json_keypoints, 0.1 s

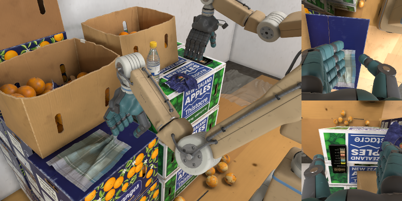R 681 -310 1003, 0 0 -100, 0 100 0, 156, tips 0 -96 181, 43 93 184, 14 93 184, -14 93 184, -43 93 184. L 549 338 934, 9 -1 -100, -98 -17 -9, 40, tips 0 34 180, 43 -32 183, 14 -32 183, -14 -32 183, -43 -32 183. Camera -17 809 1569, 57 -59 -57, -72 -70 0
{"right": {"points": [681.8, -310.4, 1123.0, 681.4, -398.7, 1003.0, 681.2, -222.3, 1003.0], "thumb": [0.0, -95.9, 180.6], "index": [42.7, 93.0, 183.6], "middle": [14.2, 93.0, 183.6], "ring": [-14.2, 93.0, 183.6], "little": [-42.7, 93.0, 183.6]}, "left": {"points": [538.9, 339.2, 1053.2, 519.8, 332.9, 931.1, 579.0, 343.4, 936.2], "thumb": [0.0, 34.2, 180.1], "index": [42.7, -32.0, 183.2], "middle": [14.2, -32.0, 183.2], "ring": [-14.2, -32.0, 183.2], "little": [-42.7, -32.0, 183.2]}}

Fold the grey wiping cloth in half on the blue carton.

{"right": {"points": [681.7, -310.5, 1123.1, 681.2, -398.8, 1003.1, 681.0, -222.4, 1003.1], "thumb": [0.0, -95.8, 180.6], "index": [42.7, 92.8, 183.7], "middle": [14.2, 92.8, 183.7], "ring": [-14.2, 92.8, 183.7], "little": [-42.7, 92.8, 183.7]}, "left": {"points": [554.8, 383.3, 1025.0, 516.0, 378.6, 907.4, 577.2, 385.0, 903.1], "thumb": [0.0, 35.3, 180.5], "index": [42.7, -32.4, 183.2], "middle": [14.2, -32.4, 183.2], "ring": [-14.2, -32.4, 183.2], "little": [-42.7, -32.4, 183.2]}}
